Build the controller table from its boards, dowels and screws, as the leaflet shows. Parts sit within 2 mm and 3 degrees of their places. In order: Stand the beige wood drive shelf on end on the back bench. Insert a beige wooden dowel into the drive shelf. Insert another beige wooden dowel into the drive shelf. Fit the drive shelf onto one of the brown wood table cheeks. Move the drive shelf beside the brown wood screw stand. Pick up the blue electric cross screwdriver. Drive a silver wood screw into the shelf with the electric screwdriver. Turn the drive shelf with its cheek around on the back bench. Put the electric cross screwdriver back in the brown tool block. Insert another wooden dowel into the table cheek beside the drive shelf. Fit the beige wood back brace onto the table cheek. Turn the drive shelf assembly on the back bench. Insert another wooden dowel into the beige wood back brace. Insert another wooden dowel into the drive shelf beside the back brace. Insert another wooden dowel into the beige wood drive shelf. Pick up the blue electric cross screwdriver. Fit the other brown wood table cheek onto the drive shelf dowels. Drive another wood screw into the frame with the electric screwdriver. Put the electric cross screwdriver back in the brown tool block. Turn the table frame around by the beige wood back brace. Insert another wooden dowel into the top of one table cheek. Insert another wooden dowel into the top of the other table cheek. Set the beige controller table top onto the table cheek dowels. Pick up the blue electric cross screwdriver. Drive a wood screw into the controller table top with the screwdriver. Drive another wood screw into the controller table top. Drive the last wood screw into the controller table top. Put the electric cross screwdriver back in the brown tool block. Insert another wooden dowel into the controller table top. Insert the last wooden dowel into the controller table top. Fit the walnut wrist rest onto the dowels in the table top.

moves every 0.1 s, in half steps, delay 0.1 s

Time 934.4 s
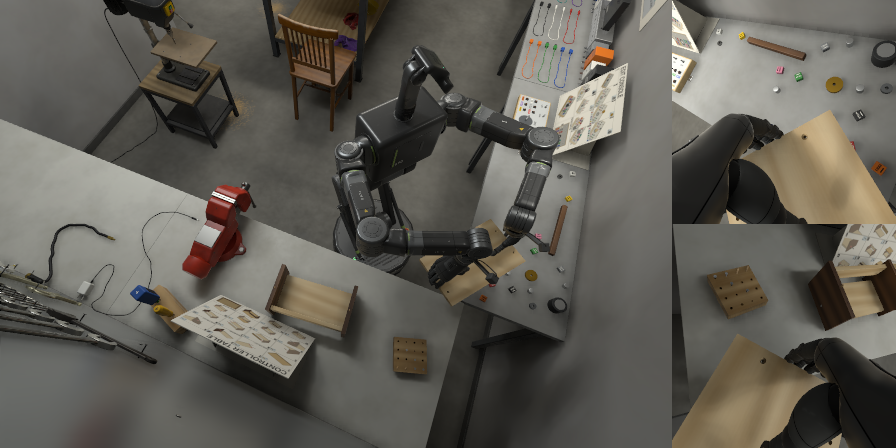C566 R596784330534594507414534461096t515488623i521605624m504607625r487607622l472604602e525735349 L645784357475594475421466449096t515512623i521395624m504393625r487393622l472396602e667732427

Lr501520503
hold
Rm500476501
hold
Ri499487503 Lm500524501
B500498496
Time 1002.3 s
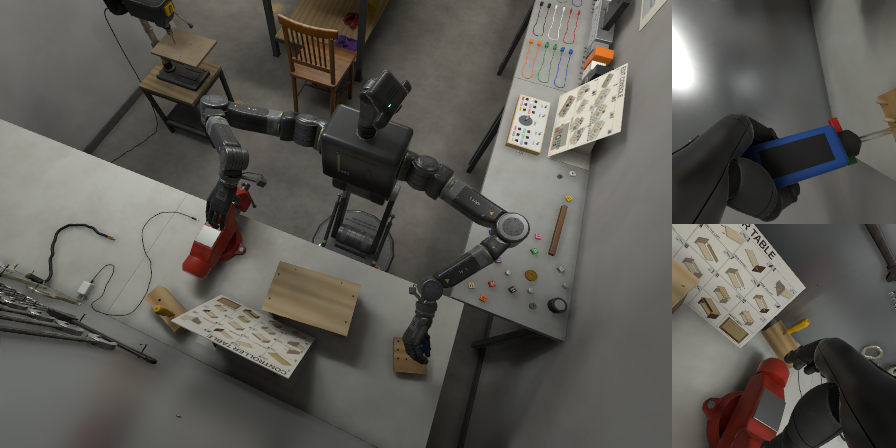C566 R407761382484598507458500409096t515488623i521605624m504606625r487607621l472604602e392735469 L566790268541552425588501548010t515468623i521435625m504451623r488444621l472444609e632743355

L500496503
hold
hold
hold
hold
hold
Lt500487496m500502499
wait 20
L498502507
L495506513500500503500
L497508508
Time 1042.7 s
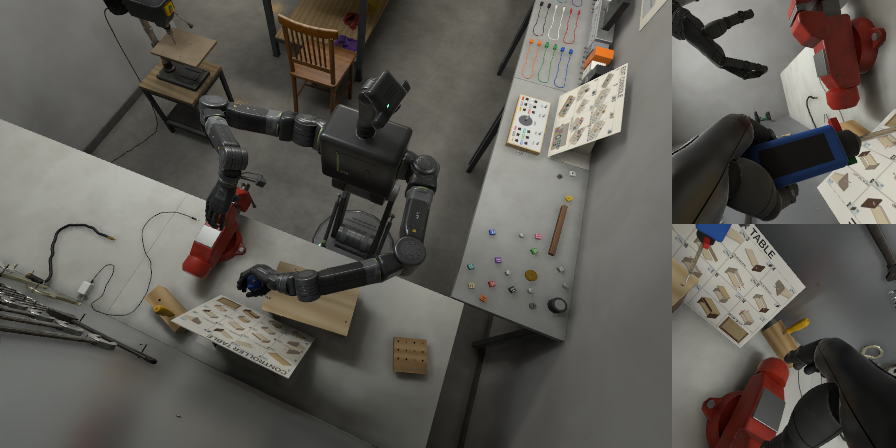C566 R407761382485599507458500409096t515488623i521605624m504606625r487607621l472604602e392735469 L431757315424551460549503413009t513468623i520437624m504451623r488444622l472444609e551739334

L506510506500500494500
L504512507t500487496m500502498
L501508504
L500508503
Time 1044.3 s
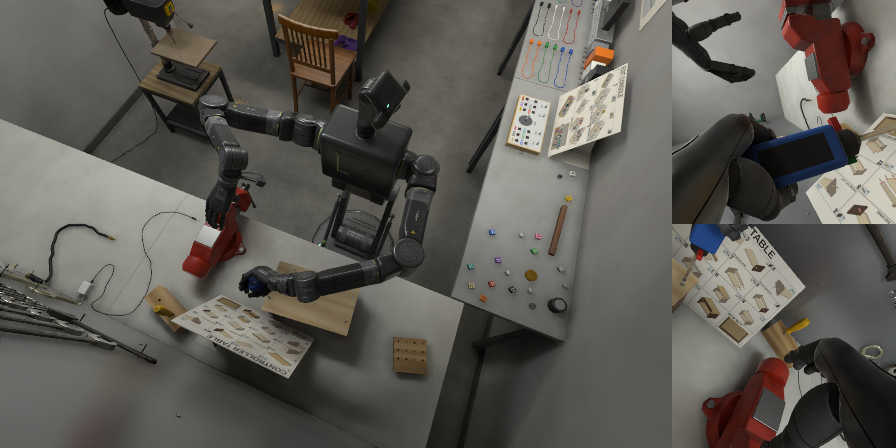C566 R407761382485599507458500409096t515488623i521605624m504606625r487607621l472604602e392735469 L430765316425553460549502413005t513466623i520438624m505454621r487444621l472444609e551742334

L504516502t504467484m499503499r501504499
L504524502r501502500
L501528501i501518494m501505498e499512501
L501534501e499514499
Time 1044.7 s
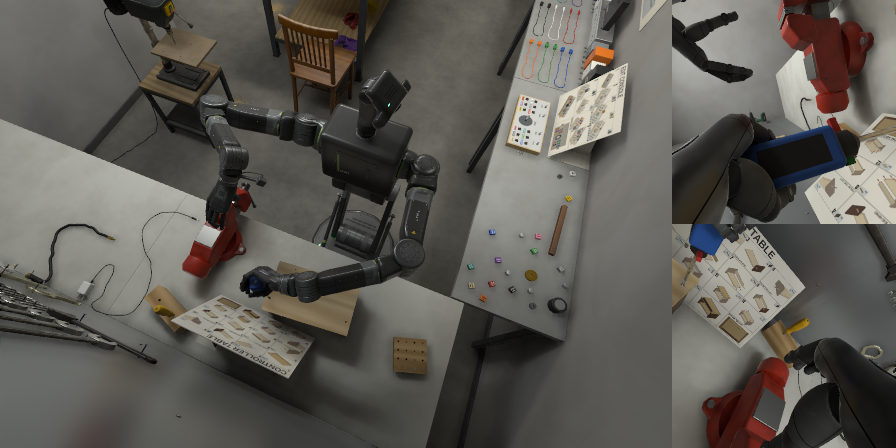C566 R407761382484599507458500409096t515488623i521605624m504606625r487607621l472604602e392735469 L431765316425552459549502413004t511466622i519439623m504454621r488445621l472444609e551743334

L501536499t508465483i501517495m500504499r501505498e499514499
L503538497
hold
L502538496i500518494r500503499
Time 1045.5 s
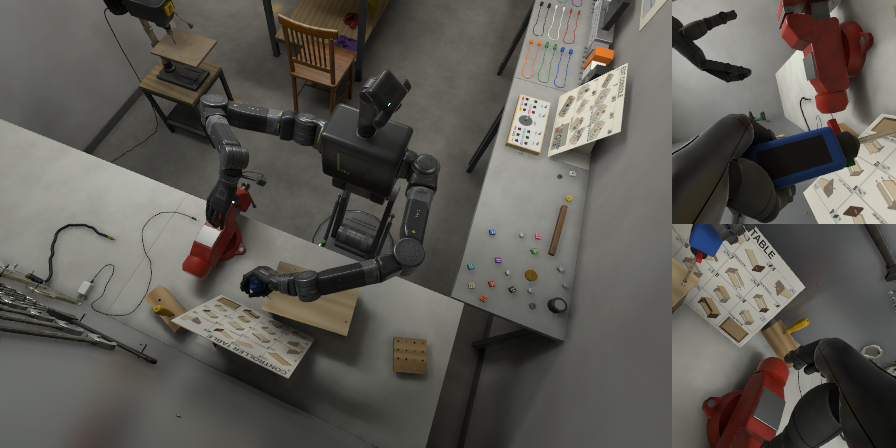C566 R407761383484599507458500409096t515488623i521605624m504606625r487607621l472604602e392735469 L431766316425552459549502413005t511466622i519438624m504454622r488445621l472444609e551743334

hold
hold
L501536499
hold
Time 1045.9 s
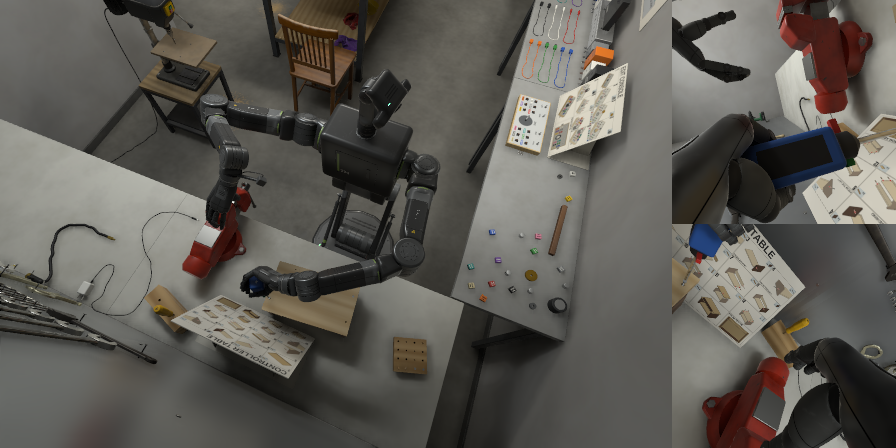C566 R407761383484599507458500409096t515488623i521605624m504606625r487607621l472604602e392735469 L431766316426552459550502413005t511466622i519438624m504454622r488445621l472444609e551743334

hold
hold
L503534497
L501534499
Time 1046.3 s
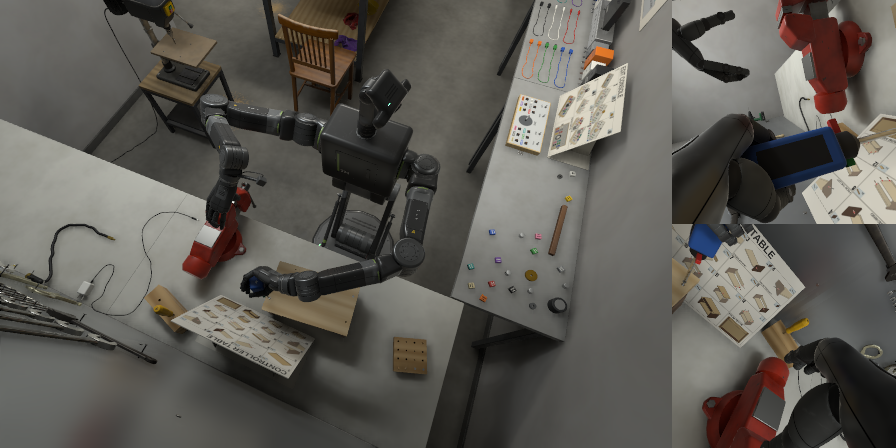C566 R407761383484599507458500409096t515488623i521605624m504606625r487607621l472604602e392735469 L431767316426552459550502413005t511466622i519438624m504454622r488445621l472444609e551743334

L501534499
L501534499
L501534499
hold
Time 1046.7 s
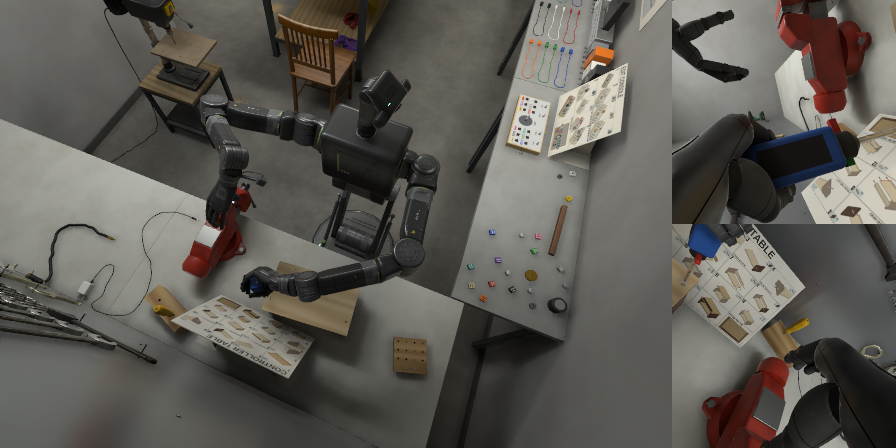C566 R407761383484599507458500409096t515488623i521605624m504606625r487607621l472604602e392735469 L431767316426552459550502413005t511466622i519438624m504454622r488445621l472444609e551743334

L501534499
hold
hold
hold
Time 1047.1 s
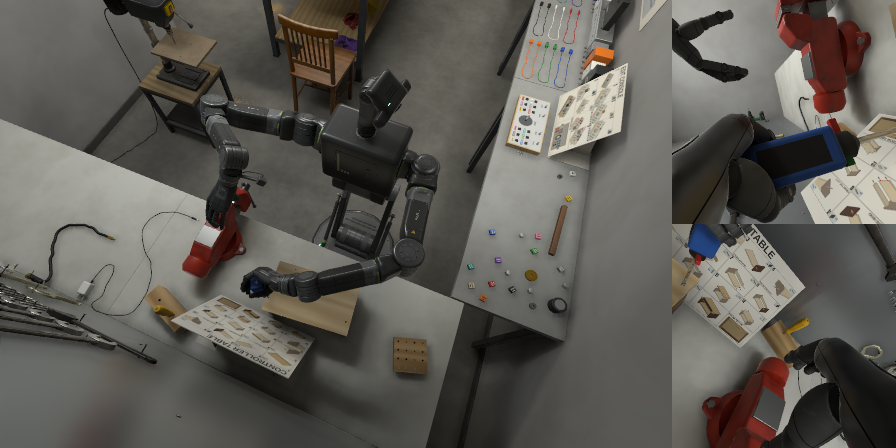C566 R407761383484599507458500409096t515488623i521605624m504606625r487607621l472604602e392735469 L431768316426552458550502413005t511466622i519438624m504454622r488445621l472444609e551744334

L503532500
L503532500
hold
L500532500
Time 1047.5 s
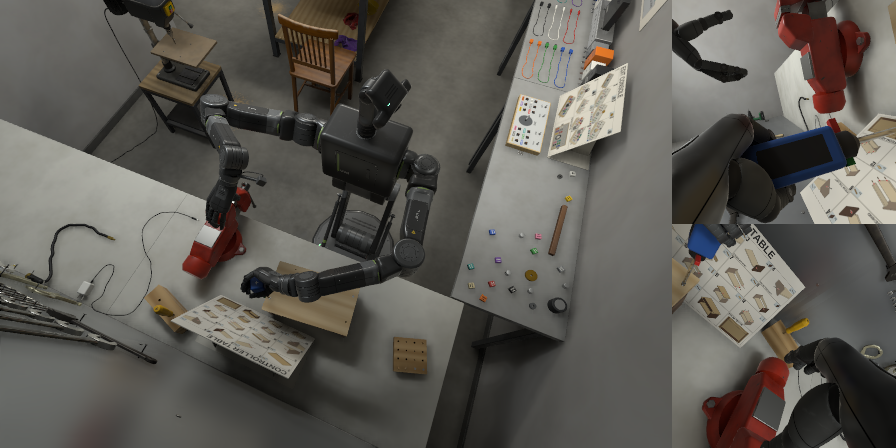C566 R407761382484599507458500409096t515488623i521605624m504606625r487607621l472604602e392735469 L431768316426552458550502413005t511466622i519438624m504454622r488445621l472444609e551744334

L500532500
hold
L503532500
hold
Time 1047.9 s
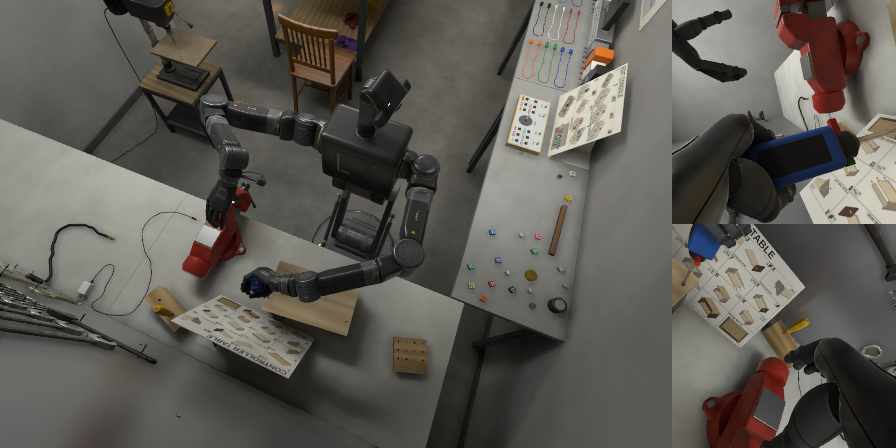C566 R407761382484599507458500409096t515488623i521605624m504606625r487607621l472604602e392735469 L431768316426553458550502413005t511466622i519438624m504454622r488446621l472444609e551744334

L503532500
hold
hold
hold
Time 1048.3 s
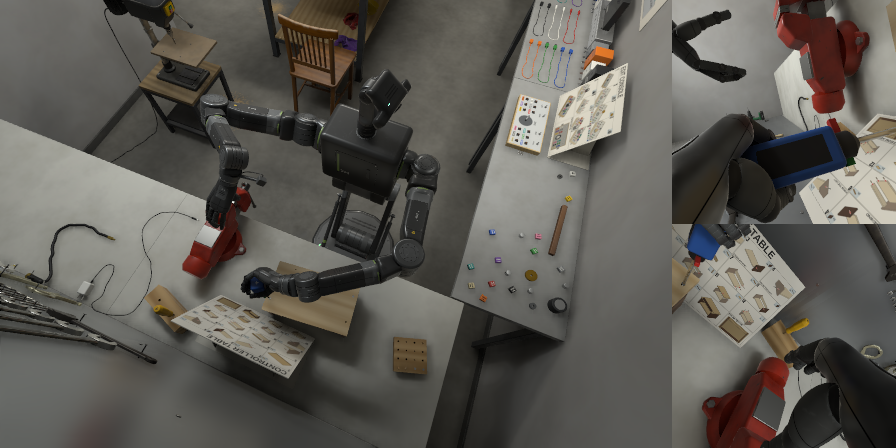C566 R407761383484599507458500409096t515488623i521605624m504606625r487607621l472604602e392735469 L431769316426552458550502413005t511466622i519438624m504454622r488446621l472444609e551744334

L501532499
hold
L501532501
hold
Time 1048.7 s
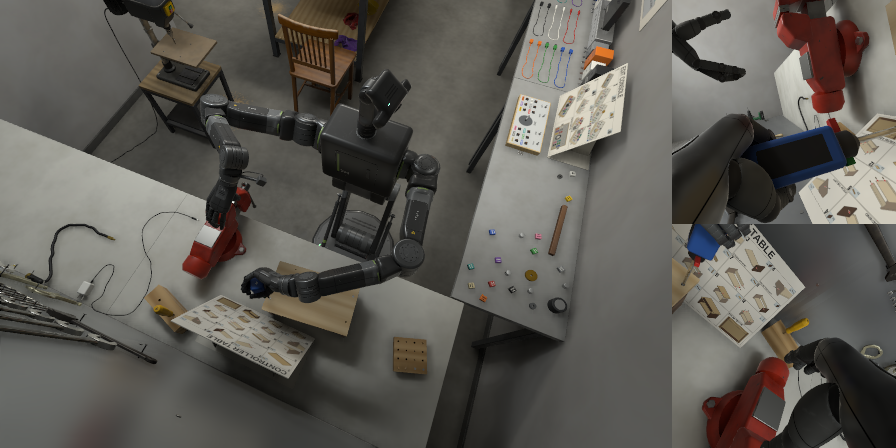C566 R407761383484599507458500409096t515488623i521605624m504606625r487607621l472604602e392735469 L431769316426552458550502414005t511466622i519438624m504454622r488446620l472444609e551744334

hold
hold
L503532500
hold
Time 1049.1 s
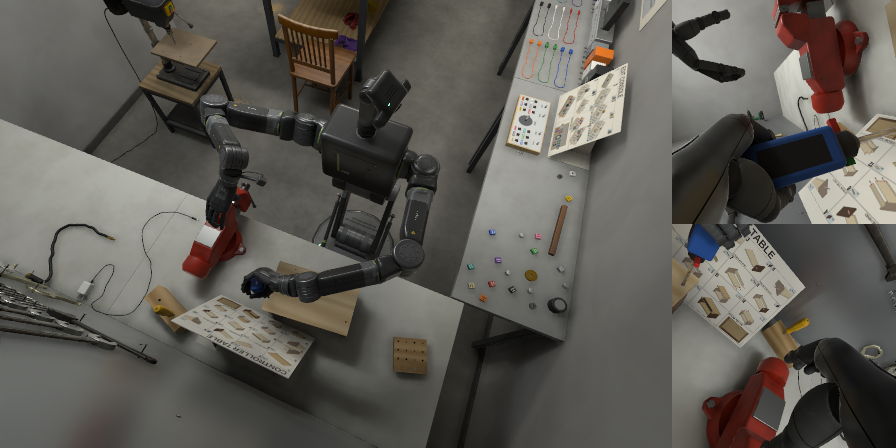C566 R407761382484599507458500409096t515488623i521605624m504606625r487607621l472604602e392735469 L431769316426553458550502414005t511466622i519438624m504454622r488446620l472444609e551744334

hold
L501532501
hold
hold
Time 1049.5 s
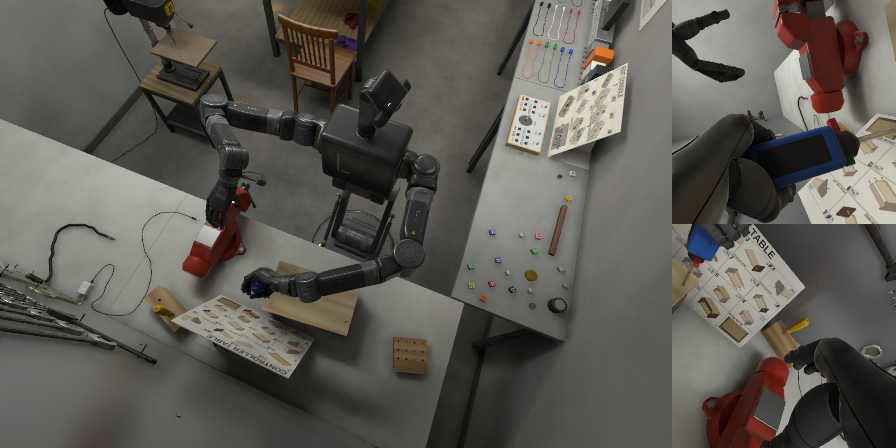C566 R407761383484599507458500409096t515488623i521605624m504606625r487607621l472604602e392735469 L431769316426552458550502414005t511466622i519438624m504454622r488446620l472444609e551745334

L501532501
hold
L501532501
hold
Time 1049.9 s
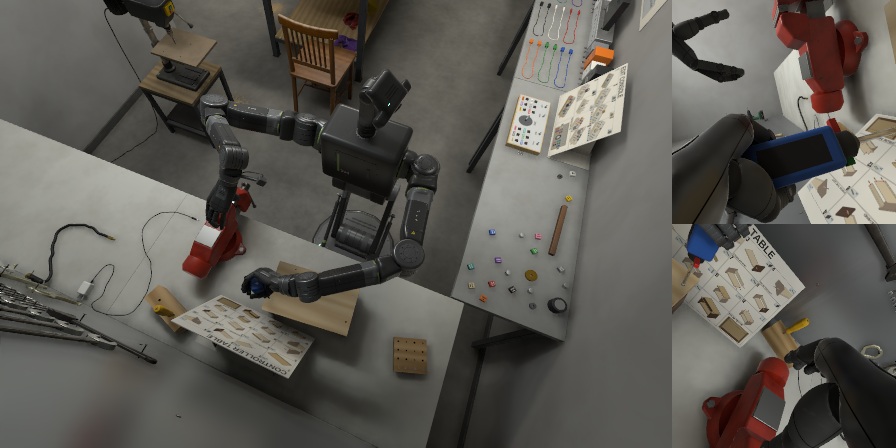C566 R407761383484599507458500409096t515488623i521605624m504606625r487607621l472604602e392735469 L431769316426552458550502414005t511466622i519438624m504454622r488446620l472444609e551745334

hold
L501532501
L501532501
L501534501
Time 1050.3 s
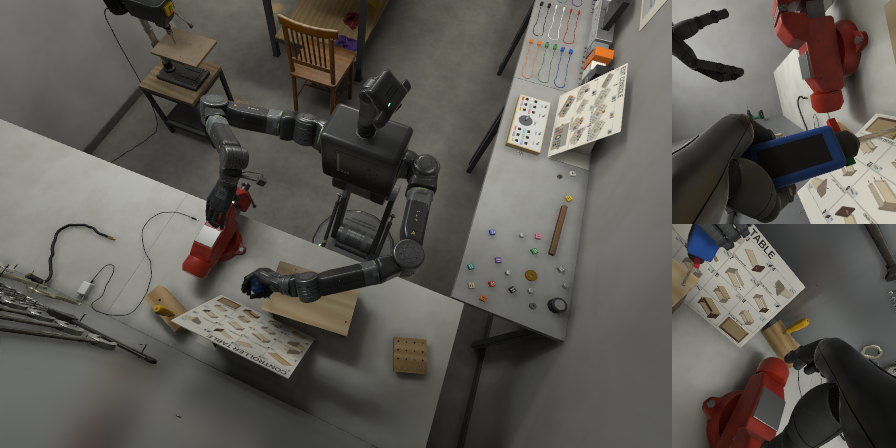C566 R407761383484599507458500409096t515488623i521605624m504606625r487607621l472604602e392735469 L431770316426552458551502414005t511466622i519438624m504454622r488446620l472444609e551745334

hold
hold
hold
L501536501
hold
hold
hold
L501538501
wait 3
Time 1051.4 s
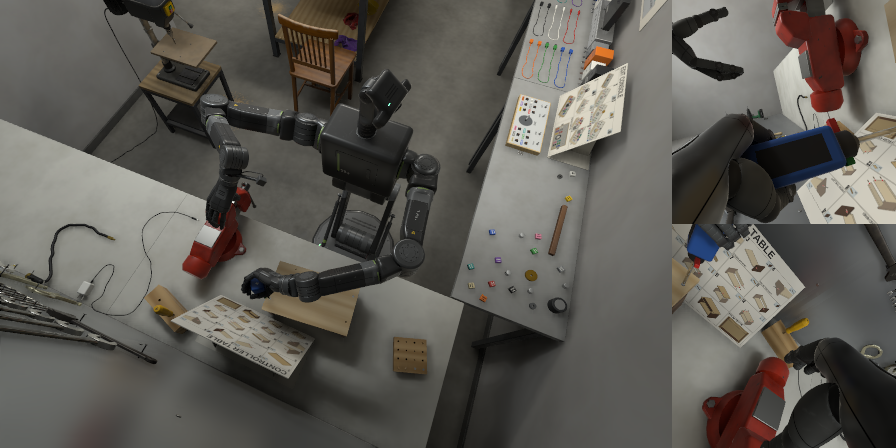C566 R407761383484599507458500409096t515488623i521605624m504606625r487607621l472604602e392735469 L431770316426553457551502414005t511466622i519438624m504454622r488446620l472444609e551745334

hold
L501540501
hold
hold
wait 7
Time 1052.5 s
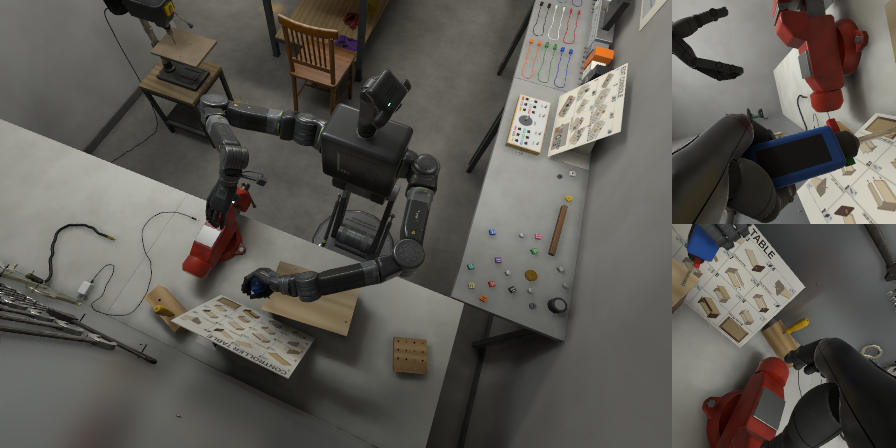C566 R407761383484599507458500409096t515488623i521605624m504606625r487607621l472604602e392735469 L431770316426553457551502414005t511466622i519438624m504454622r488446620l472444609e551745334

hold
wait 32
L501520501
L501502501t508470487i501514495m501502498
L503478500t507474490i501512496m500501499r500501500e499492501
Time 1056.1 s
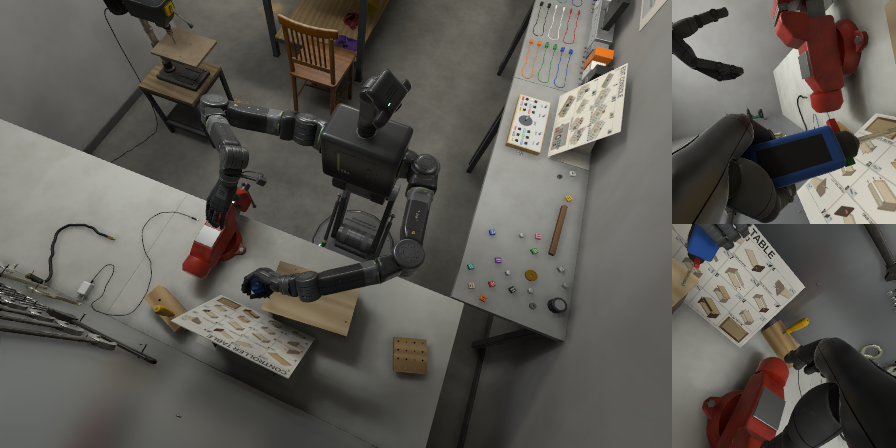C566 R407761383484599507458500409096t515488623i521605624m504606625r487607621l472604602e392735469 L431770316427553457551502414005t511467622i519438624m504454622r488446620l472444609e551745334

L510454499501502501500t505478492i501510497m501500500e503474500
L540438490503492503500t503480493i501509498m500499501l500501500e536458494
L570444478503484503500t501483494i501509498e567460489
L593456464503480503500t500484496i500508499e589464490
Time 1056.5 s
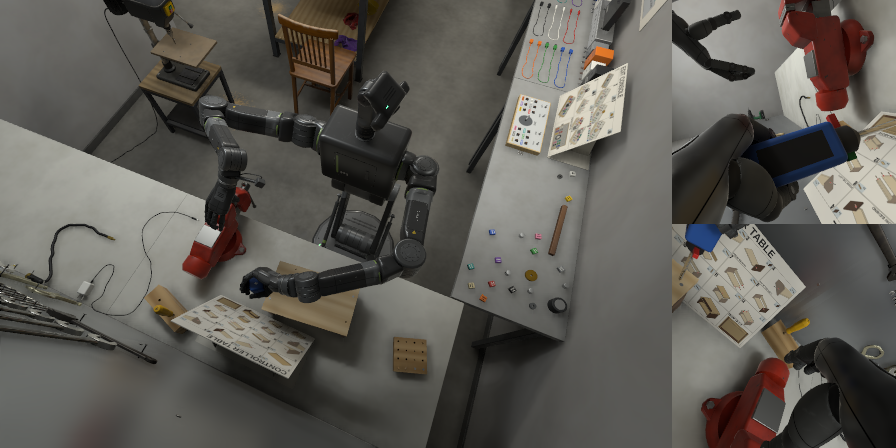C566 R406761382485599508458500409096t515488623i521605624m504606625r487607621l472604602e392735469 L433763314427553457551502414006t515466622i520437624m505452623r488446621l472444609e554740333

L600472457504480502500t500485495r500501500e591472494
L603486452503480500500t499485496e592478498
L600494452503480500500t499486496e588486502
L602494453503480500500i500510497e586490507
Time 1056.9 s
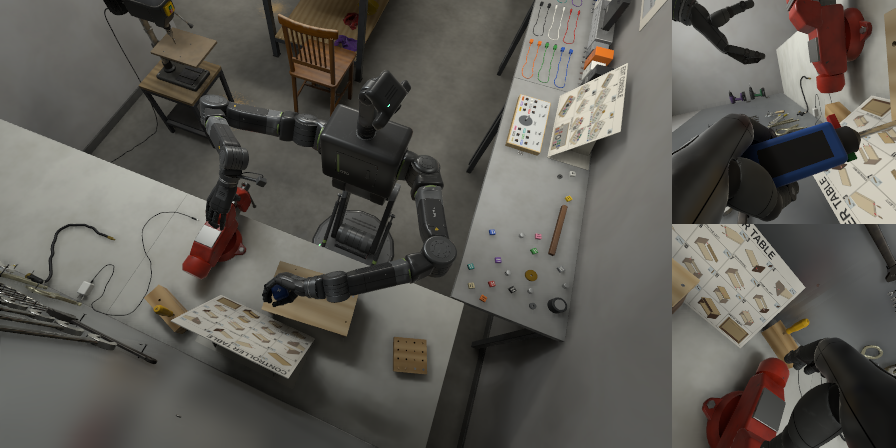C566 R407761382485599507458500409096t515488623i521605624m504606625r487607621l472604602e392735469 L453757306433553448563505423008t515466623i520436625m505452623r487445621l472445609e574734332

L602500456501482499500t499486496e585498511
L604500456501484499500e583502515
L604504456501484499500e576506516
L605506453501482499500t499487496i500508499e574506520
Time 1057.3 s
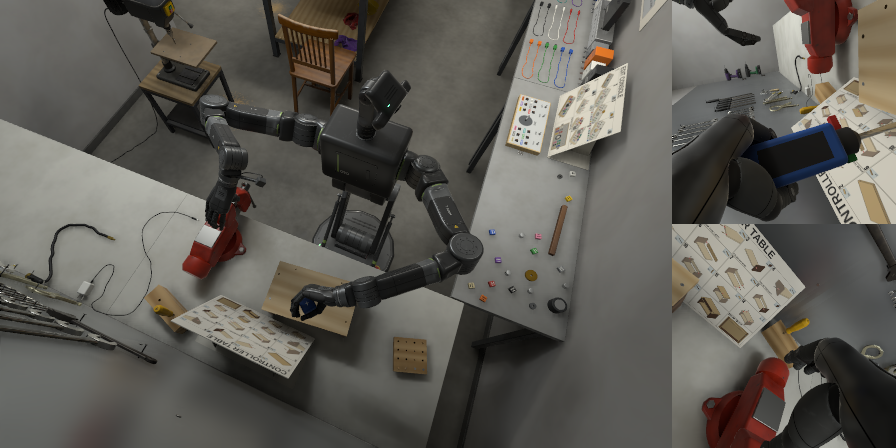C566 R407761382485599507458500409096t515488623i521605624m504606625r487607621l472604602e392735469 L474757295440553440573506432007t514467623i520437624m505452623r487445621l472445609e592733334

L603508455501482499500e572510523
L602510456501484499500e567514524
L602512456501484499500e563516526
L602512456501484499500e559516527
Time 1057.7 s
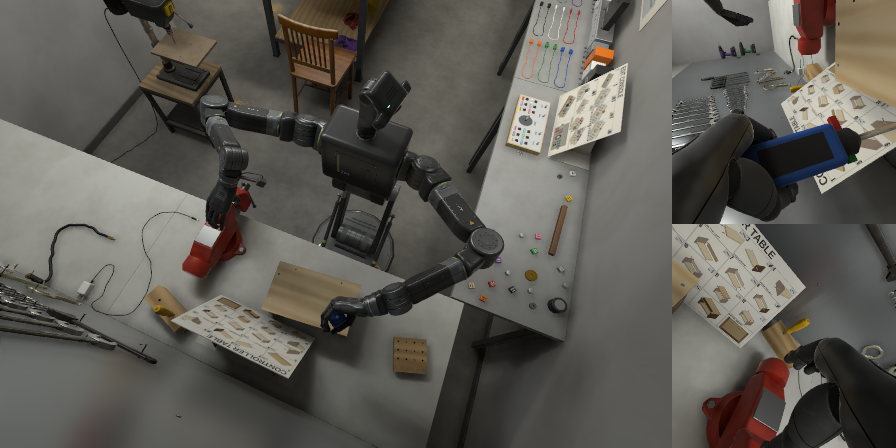C566 R407761382485599507458500409096t515488623i521605624m504606625r487607621l472604602e392735469 L496759285448554433581506442008t513467623i521436625m505452623r487445621l472445609e607735339

L600514457501484499500e554516528
L600514457500482500500e554518531
L603516457500482497500t498487496i500510497e547516530
L600518460500482497500e540512528
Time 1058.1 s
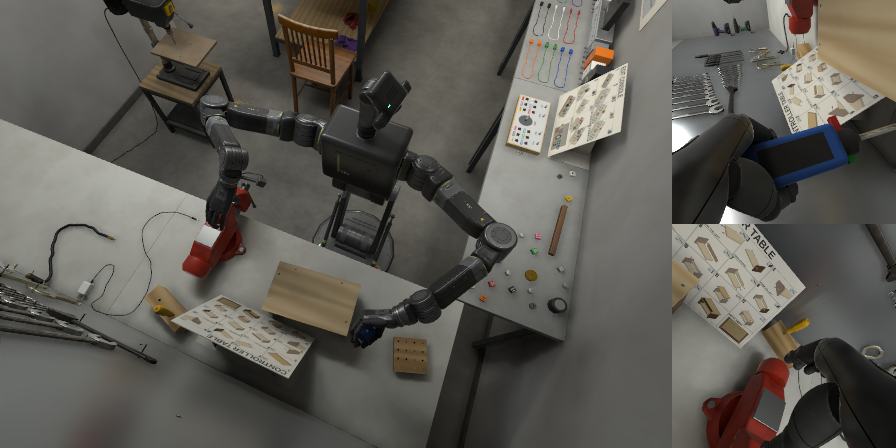C566 R407761382485599507458500409096t515488623i521605624m504606625r487607621l472604602e392735469 L518763276457554428588506452008t513467623i521436625m505452623r487445621l472445609e619739345

L602520459500482497500e539512529
L599522459499480499500
L599522459499480499500
L597530460500480497500
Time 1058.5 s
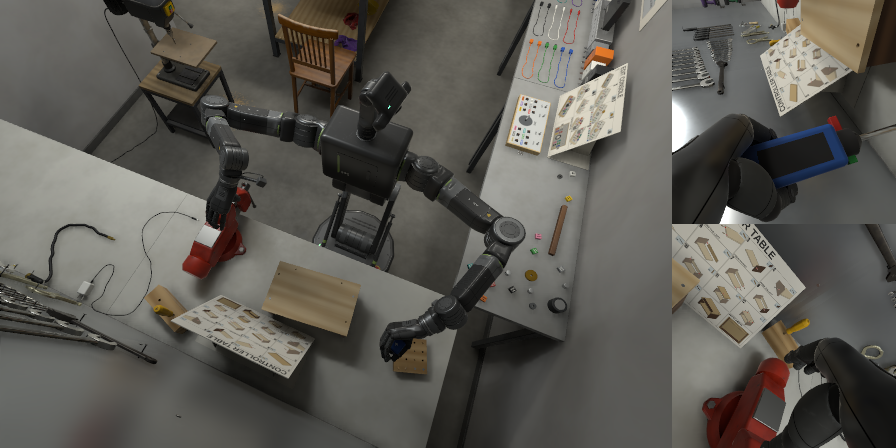C566 R407761382485599507458500409096t515488623i521605624m504606625r487607621l472604602e392735469 L539768267467554422593505464008t513467623i521437624m505452623r487445621l472445609e628743351

L594532460500478497500t498487496i500508498
L593538461499476499500e522512520
L592544463499474499500e518508519
L580552468497474497500r501502499e514506515
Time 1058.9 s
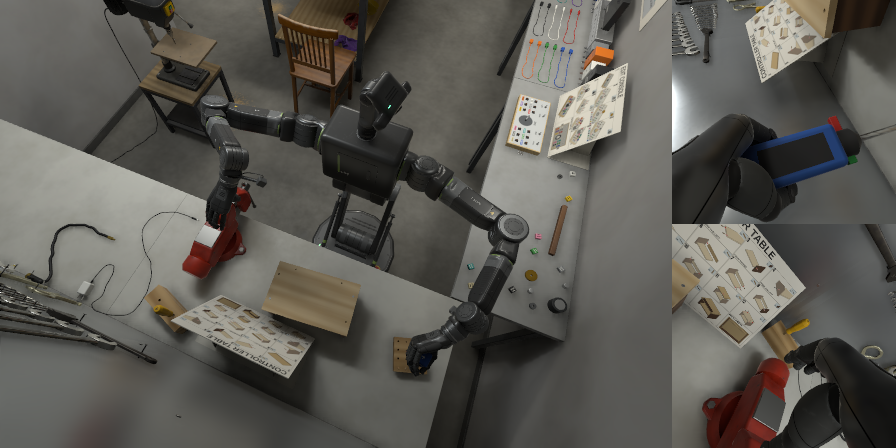C566 R407761382484598508458500409096t515488623i521605624m504606625r487607621l472604602e392735469 L560775258480554418598504479008t513467623i521437624m505452623r487445621l472445609e633746356

L563556473497476497500
L540548481499482499500
L521536491500488497500r500500501
L507518499
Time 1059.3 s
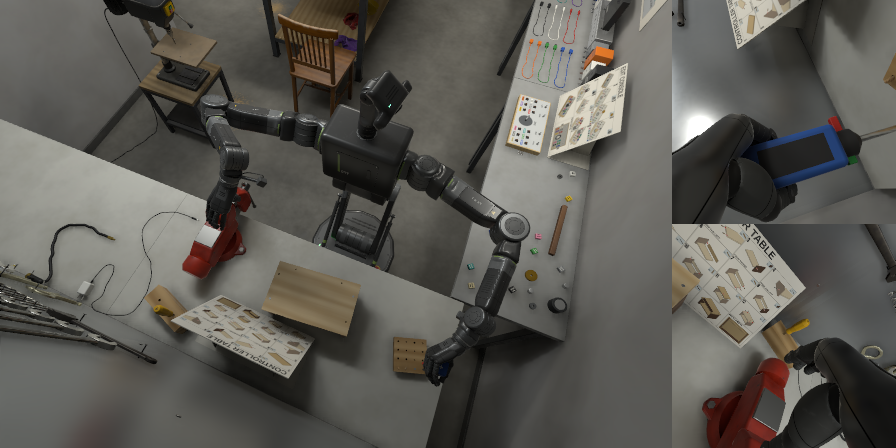C566 R408761382484598507458500409096t515488623i521605624m504606625r487607621l472604602e392735469 L575787251495553415600502495008t512467623i521437625m505452623r488446621l472445609e635748358

L500504503500498500500
L498496504r500503499
hold
hold
